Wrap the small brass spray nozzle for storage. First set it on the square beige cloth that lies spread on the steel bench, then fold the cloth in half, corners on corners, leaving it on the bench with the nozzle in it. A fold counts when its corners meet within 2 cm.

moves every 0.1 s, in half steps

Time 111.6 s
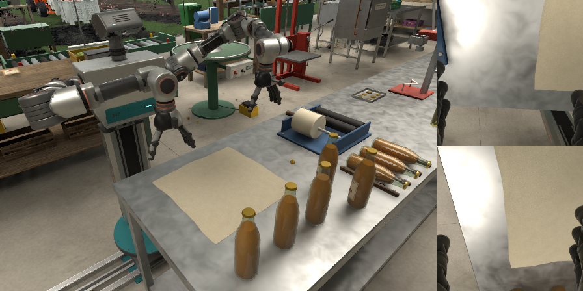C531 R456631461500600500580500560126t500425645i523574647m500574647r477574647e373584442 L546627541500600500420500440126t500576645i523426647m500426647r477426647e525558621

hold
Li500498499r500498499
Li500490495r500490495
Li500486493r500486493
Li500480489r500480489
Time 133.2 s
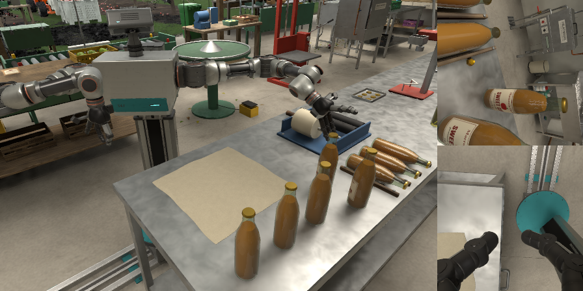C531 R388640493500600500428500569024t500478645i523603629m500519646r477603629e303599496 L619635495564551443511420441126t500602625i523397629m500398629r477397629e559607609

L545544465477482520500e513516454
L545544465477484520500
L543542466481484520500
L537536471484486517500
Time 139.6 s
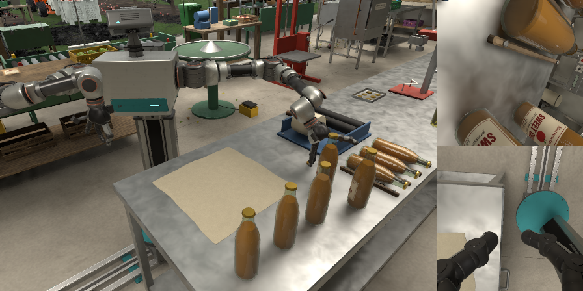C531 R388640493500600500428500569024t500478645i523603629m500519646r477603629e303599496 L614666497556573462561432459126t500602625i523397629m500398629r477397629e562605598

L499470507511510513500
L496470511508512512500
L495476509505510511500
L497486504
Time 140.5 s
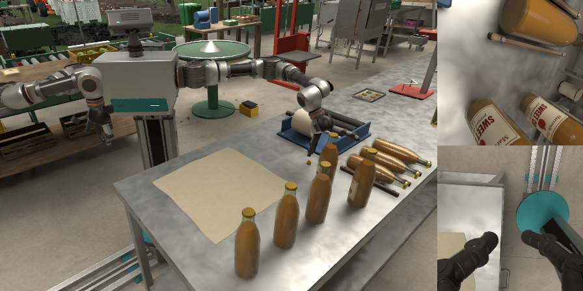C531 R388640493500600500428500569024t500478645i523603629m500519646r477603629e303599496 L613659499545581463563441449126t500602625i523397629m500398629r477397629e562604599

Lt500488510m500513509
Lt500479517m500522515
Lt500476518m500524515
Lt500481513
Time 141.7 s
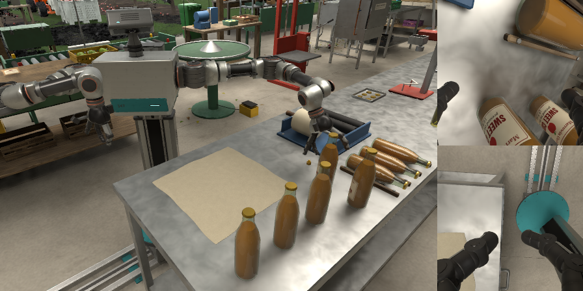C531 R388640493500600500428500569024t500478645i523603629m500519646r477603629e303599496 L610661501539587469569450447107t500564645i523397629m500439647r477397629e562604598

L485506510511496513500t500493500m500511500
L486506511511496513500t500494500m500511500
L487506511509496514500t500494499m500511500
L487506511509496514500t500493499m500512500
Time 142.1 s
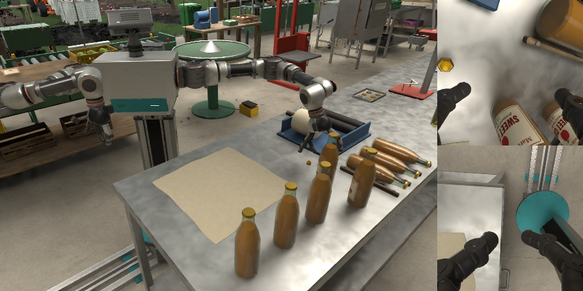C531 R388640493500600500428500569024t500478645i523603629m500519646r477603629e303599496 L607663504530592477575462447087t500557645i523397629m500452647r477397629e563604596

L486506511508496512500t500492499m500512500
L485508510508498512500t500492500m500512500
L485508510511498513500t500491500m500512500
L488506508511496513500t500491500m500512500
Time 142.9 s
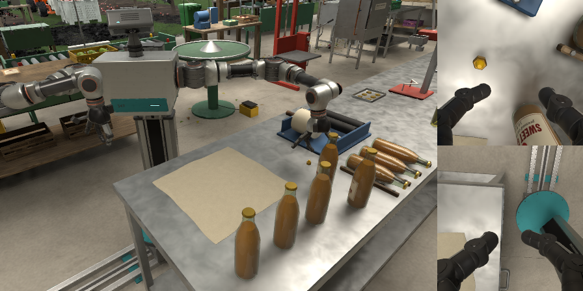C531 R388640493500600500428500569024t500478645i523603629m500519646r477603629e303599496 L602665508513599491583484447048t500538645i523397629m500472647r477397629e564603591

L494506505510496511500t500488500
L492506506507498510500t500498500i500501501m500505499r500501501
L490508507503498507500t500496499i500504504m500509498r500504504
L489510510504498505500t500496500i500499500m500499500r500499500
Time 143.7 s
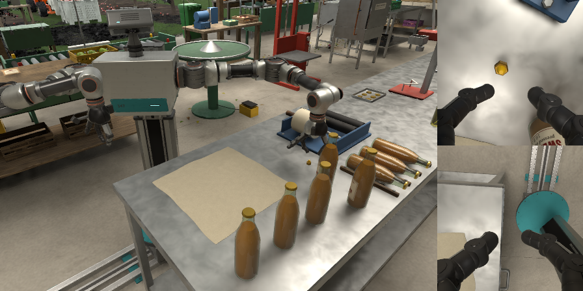C531 R388640493500600500428500569024t500478645i523603629m500519646r477603629e303599496 L597670511504600498586496449035t500528645i523401632m500475646r477400632e564603589

L490514507503498505500r500496496
L494512505504498505500r500498498
L495512504504500503500
L496508502501500502500i500497497
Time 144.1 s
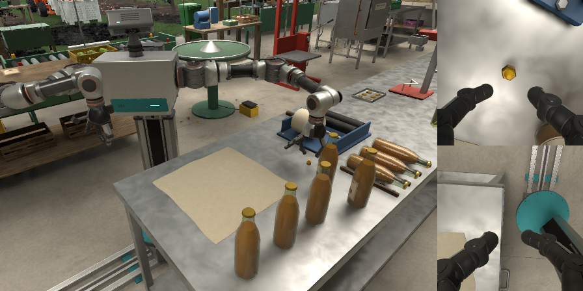C531 R388640493500600500428500569024t500478645i523603629m500519646r477603629e303599496 L595672512501600500586500449036t500528645i523399631m500474647r477398629e564603589

hold
hold
L501510502500486500500
L501522502500472500500e502508499
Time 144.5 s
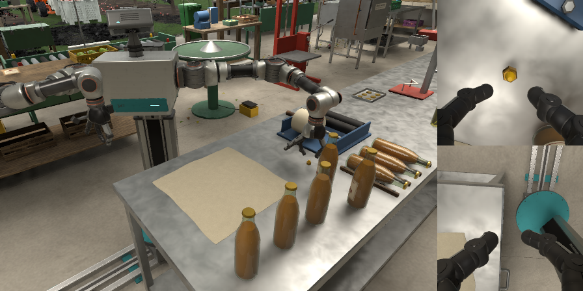C531 R388640493500600500428500569024t500478645i523603629m500519646r477603629e303599496 L595674513500600500590500456036t500528645i523400631m500474647r477397629e564603589

L500526500500468500500
L500526500498470501500
L498526501498480501500
L498522501
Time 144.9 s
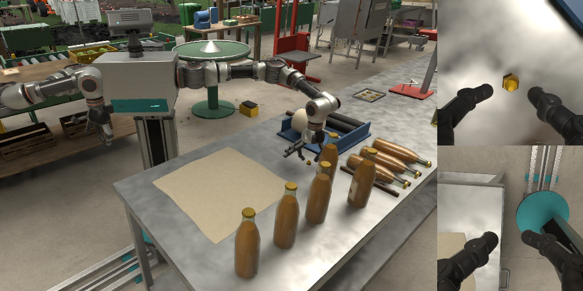C531 R388640493500600500428500569024t500478645i523603629m500519646r477603629e303599496 L595680513500600500596500473036t500528645i523400631m500474647r477397629e564605588

L500522500
L500522500
L500514500
hold
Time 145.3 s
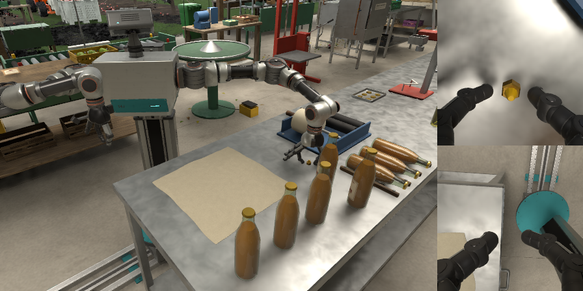C531 R388640493500600500428500569024t500478645i523603629m500519646r477603629e303599496 L595683513500600500596500473036t500528645i523400631m500474647r477397629e564605587

hold
Lt500498500i500498498m500503500
Lt500492500m500508500
Lt500488500m500512500
Lt500498500m500503500
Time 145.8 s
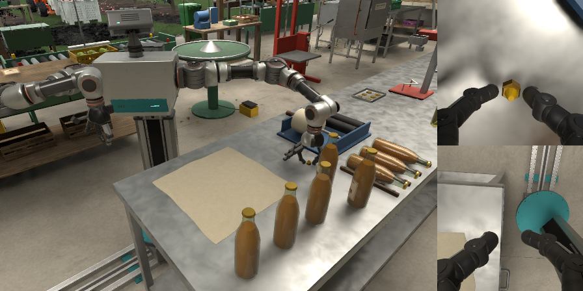C531 R388640493500600500428500569024t500478645i523603629m500519646r477603629e303599496 L595683513500600500596500473021t500521645i523400632m500482647r477397629e564605587

Lt500495499i500500499m500508498r500504504
Lt500495498i500503503m500508497r500506505
Lt500494498i500505504r500506505
Li500504503r500506505
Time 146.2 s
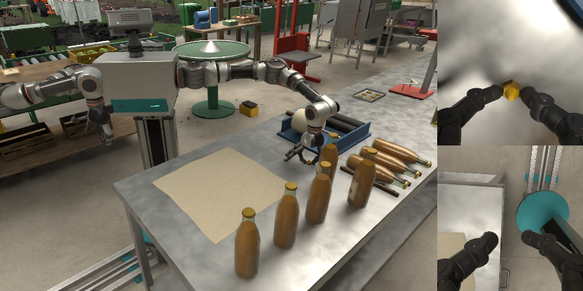C531 R388640493500600500428500569024t500478645i523603629m500519646r477603629e303599496 L595683513500600500596500473018t500520644i523405635m500484646r477403634e564605587

Lt500495499i500504503r500506505
Li500504503r500507505
Li500504503r500504503
L499496498i500502502
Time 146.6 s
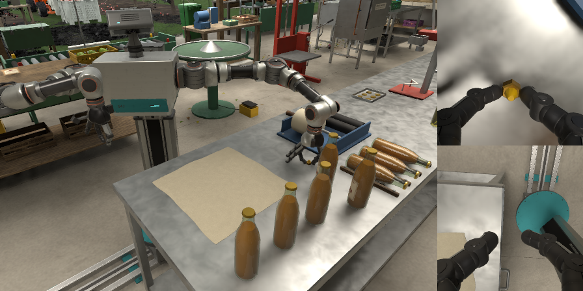C531 R388640493500600500428500569024t500478645i523603629m500519646r477603629e303599496 L595683513500600500596500473017t500519645i523409639m500484646r477409639e564605587

L492478497500502500500r500502501
L483460493500506500500r500501500
L467454483500508500500
L455458475503508501500r500503501
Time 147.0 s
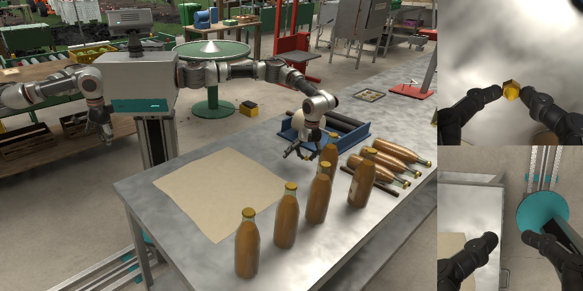C531 R388640494500600500428500569024t500478645i523603629m500519646r477603629e303599496 L591676511500600499595500469017t500519645i523411640m500484646r477411639e564604588

L456472474503514501500i500498498r500505503
L461486475500520500500r500506504
L462496476500526500500
L460500477501532502500
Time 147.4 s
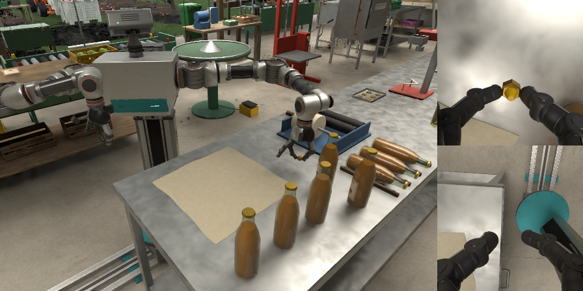C531 R388640493500600500428500569024t500478645i523603629m500519646r477603629e303599496 L581672504500600500588500453017t500519645i523414642m500484646r477416643e564604586

L447500468501536502500
L432500455500536500500r500500499
L425500452500536500500
L424498453498534501500
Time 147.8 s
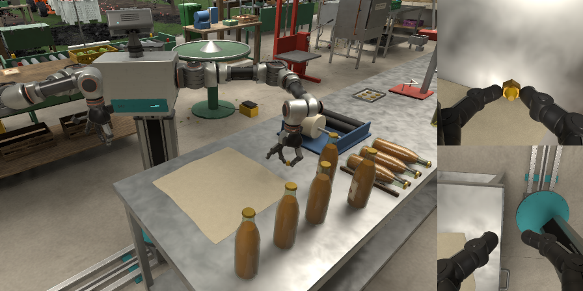C531 R388640493500600500428500569024t500478645i523603629m500519646r477603629e303599496 L565672495500600500572500430017t500519645i523414642m500484646r477417642e564605578

L424498453498534501500r500501500
L424500453500536500500
L424500453501536502500
L424500453501534502500e494502441
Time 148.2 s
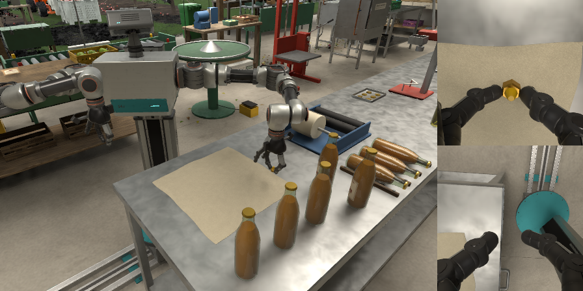C531 R388640493500600500428500569024t500478645i523603629m500519646r477603629e303599496 L548672484500600500550500413017t500519645i523414642m500484646r477418643e564606567

L425500452500534500500e490498438
Re501498502 L425500452500536500500e486498435
L424500453500536500500
L426498454498534501500
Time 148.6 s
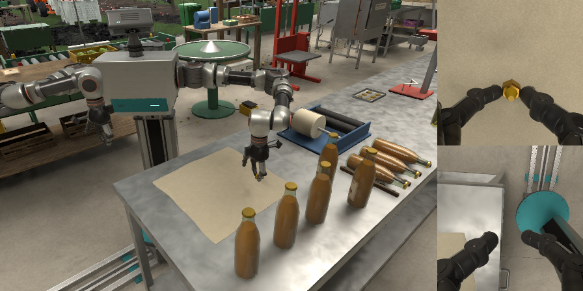C531 R388640493500600500428500569024t500478645i523603629m500519646r477603629e303598496 L531672474500600500524500403017t500519645i523414642m500484646r477418643e561606553

L437500462498534501500
L449500469500534500500
L456502474500528500500
L462506476500522500500
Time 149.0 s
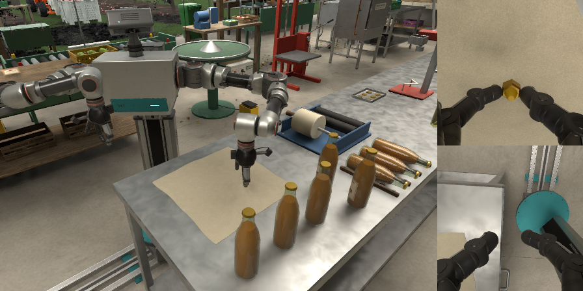C531 R388640493500600500428500569024t500478645i523603629m500519646r477603629e303598496 L520672467501600500501500400017t500519645i523414642m500484646r477418643e557607542

L464518477
L467532478
L478536486
L494534496498500501500
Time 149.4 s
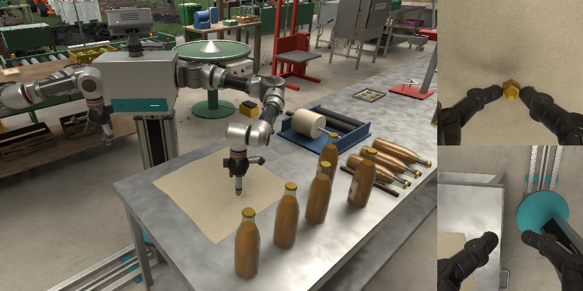C531 R388640493500600500428500569024t500478645i523603629m500519646r477603629e303598496 L514679463501600500498500400017t500519645i523414642m500484646r477418643e553609535

L503528501
L502522504
L500512500
hold
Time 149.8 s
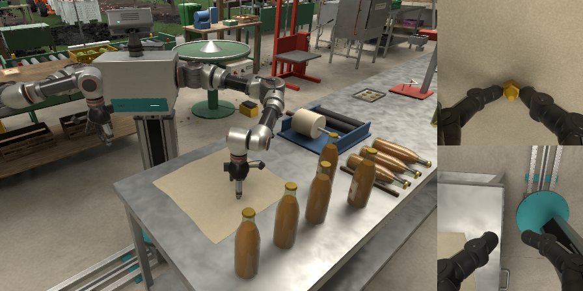C531 R388640493500600500428500569024t500478645i523603629m500519646r477603629e303598496 L514683463500600500498500400017t500519645i523414642m500484646r477418643e553611535

L500500500
hold
Lt500496499i500496497m500505499
R494504501 Lt500499500i500498499m500502500
R487510500 Lt500501500i500499500m500499500
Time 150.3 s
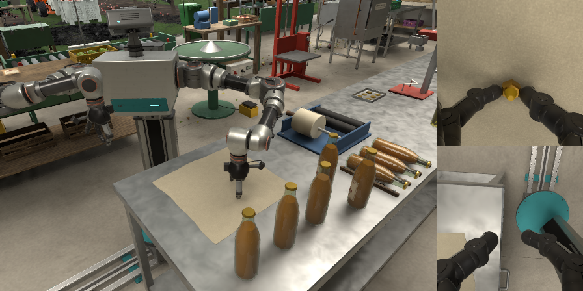C531 R387641494500600500428500569024t500478645i523603629m500519646r477603629e303599496 L514683463500600500498500400018t500519645i523414642m500483646r477418643e553611535

R482514500 Lt500502500
R478518500 L500494500t500502500m500498500
R474522501 L500476500t500503500i500501500m500498500
R471524501 L498452501t500504500i500499499m500495500r500497499
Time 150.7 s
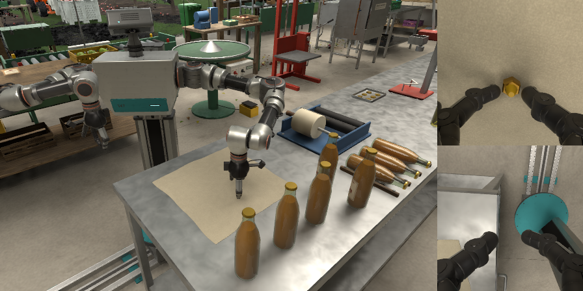C531 R382645494500600500428500569024t500478645i523603629m500519646r477603629e298602499 L514681463500600500498500400022t500522645i523414642m500482646r477418643e554610535

R470524501 L491434504i500491494m500495500r500490494
R470524501 L482428509502502499500t500503500i500487491r500488493e502472499
R470524501 L468444516502508499500i500489492m500497500r500487492
R469524500500502500500 L454468525502516499500i500494495r500490493
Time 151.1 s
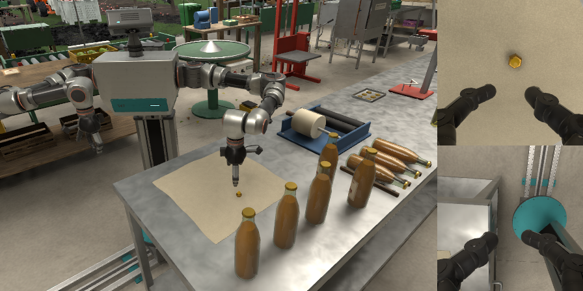C531 R376650494500600500428501569024t500478645i523603629m500519646r477603629e291606502 L510667465500600500495500400030t500525645i523404635m500477646r477406636e554605536

R469524500 L438488532502526499500i500496497r500492494
R469524500 L424496537501532502500r500496496
R470524501 L416500543501532502500i500496497
R470524501 L412500547501532502500i500495496r500496496
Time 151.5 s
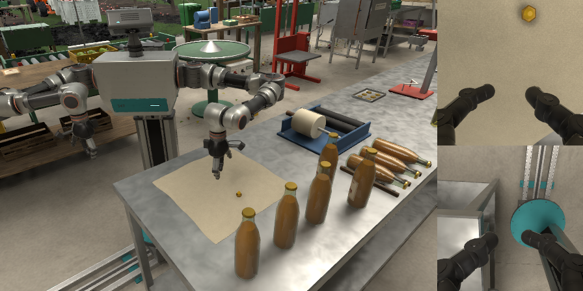C531 R369656494500600500429500570024t500478645i523603629m500519646r477603629e284609507 L494665474501600500473500404032t500525645i523401632m500476646r477401632e552605533

R470524501 L410502548501532502500r500496496
R471524501 L410502548502532499500r500496496
R471522501 L407500547502532499500e467494450
R471522501 L407500547503532501500
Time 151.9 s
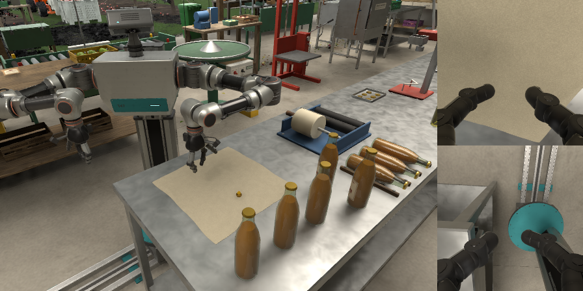C531 R362661494500600500429500570024t500478645i523603629m500519646r477603629e278612512 L474665484501600500450500413032t500525645i523398629m500476646r477402633e546605523

R474520501 L412500547501532502500
R478516500 L418500542501530502500
R485512501 L434500534501524502500r500496496
R489510501501502502500 L454502525503516501500
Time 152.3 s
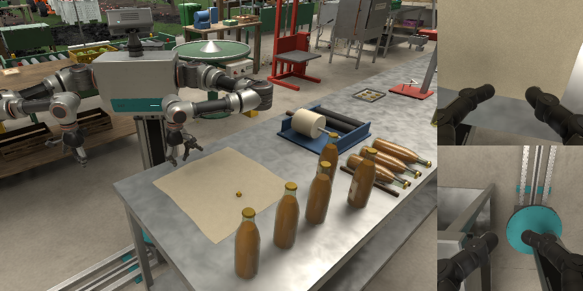C531 R357665494500600500429500570024t500478645i523603629m500519646r477603629e274614516 L456665494501600500432500427032t500525645i523397629m500476646r477402633e536606512

L477502513503508501500
hold
Lr500494494
R500500500
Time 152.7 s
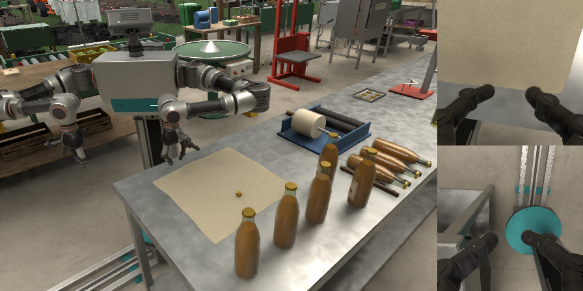C531 R356665494500600500429500571024t500478645i523603629m500519646r477603629e274615517 L453665496501600501430501429032t500525645i523397629m500476646r477402633e534606510

Lr500496496
Lr500496496 B500500506
B500500518
Lr500496496 B500500530
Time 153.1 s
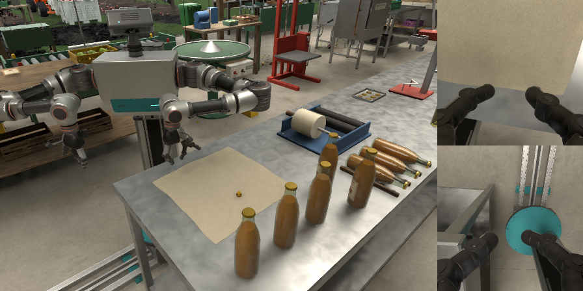C531 R358665493500600500428500569024t500478645i523603629m500519646r477603629e276615514 L455665497501600501431501427032t500525645i523397629m500476646r477402633e536606513

B500500541
B500500551
B500500560
Lr500496496 B500500567
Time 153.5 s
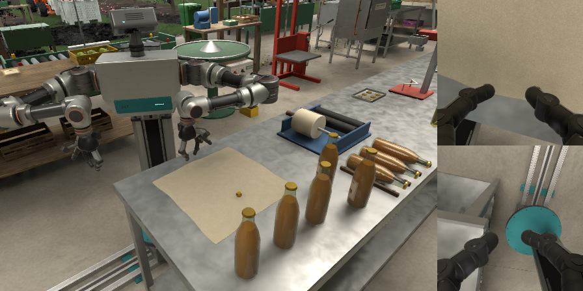C531 R375665487500600500418500557024t500478645i523603629m500519646r477603629e290615495 L470665505500600501443501418032t500525645i523397629m500476646r477402633e548606534

B500500571
B500500574
B500500575
Lr500496496 B500500573
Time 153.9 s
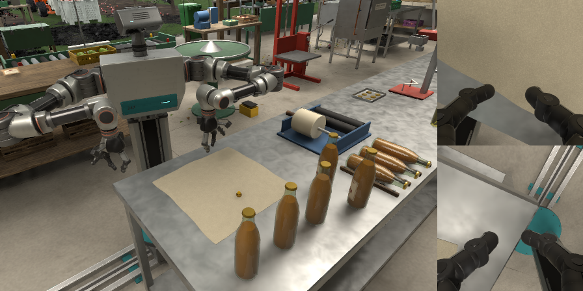C531 R398665483499600500408499539024t500478645i523603629m500519646r477603629e317615471 L487665520500600501461501408032t500525645i523397629m500476646r477402633e558606568

B500500569
B500500564
B500500556
Lr500496496 B500500547
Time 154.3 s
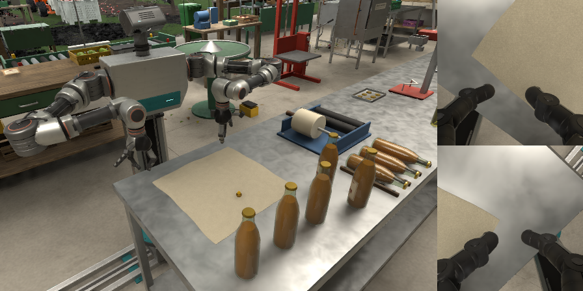C531 R425665484499600500402499517024t500478645i523603629m500519646r477603629e344615456 L503665541500600501483501401032t500525645i523397629m500476646r477402633e561606599

B500500537
B500500526
B500500513
hold
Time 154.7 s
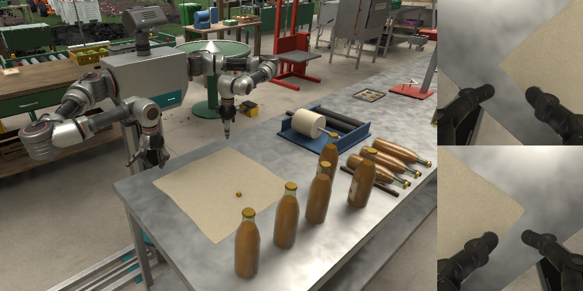C531 R434665486499600500400499509024t500478645i523603629m500519646r477603629e356615451 L508665549500600501491501400032t500525645i523397629m500476646r477403634e561606612

Lr500496496
hold
hold
hold
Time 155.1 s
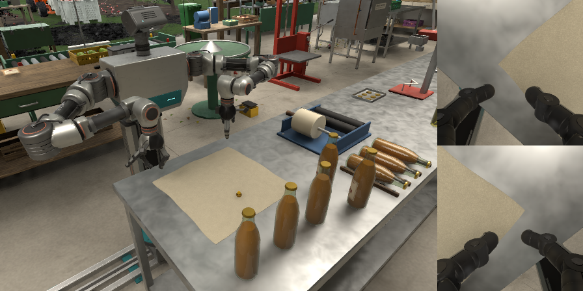C531 R434665486500600500400500509024t500478645i523603629m500519646r477603629e356615451 L507665549500600501491501400032t500525645i523397629m500476646r477403634e561606612

R500520500 L501520497t500499500m500501500r500495495
R497542499 L500542496t500496499i500502501m500505499r500496496
R496550497 L500550496498502501500t500498500i500500499m500502500r500494495
R496550497500502500500 L502550495i500500499m500502500r500495495
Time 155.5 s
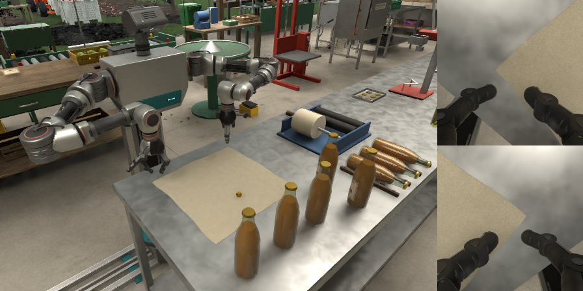C531 R434673486499600500400499509024t500478645i523603629m500519646r477603629e355619452 L507673548500600501490501400027t500524645i523399630m500479646r477402634e560610612

R498540501 L501540497t500496499i500502502m500506499r500497497
R498528501 L499528498t500499500i500499500m500501500r500497498
R499522498499500498500 L501522497t500496499i500500501m500505499r500500501
R500520500 L500520500t500500501i500499499m500499501r500499499
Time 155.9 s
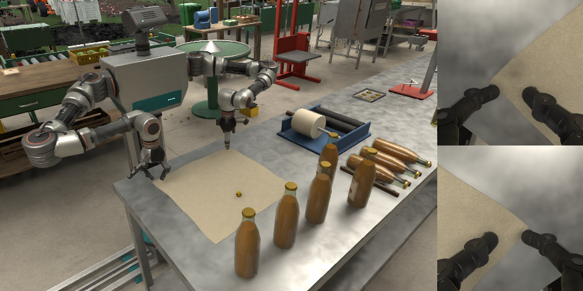C531 R433679486500600500401500510024t500478645i523603629m500519646r477603629e354623453 L508679548499600500490500400023t500522644i523398630m500481646r477398630e560614611

R500520500 L500520500
R500518500 L500518500m500498501
R500510500 L500510500
Li500498498
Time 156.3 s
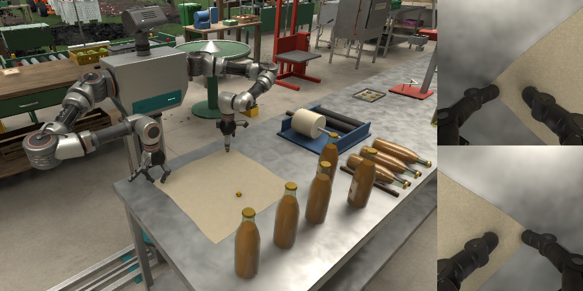C531 R433683486500600500401500510023t500479645i523603629m500519646r477603629e354625453 L507683547500600500490500400023t500522645i523401633m500481647r477398629e560615611

R500504500 Lm500499500
Rm500501500
Li500498498m500498500
L500504500i500495496
R500502500m500501501
hold
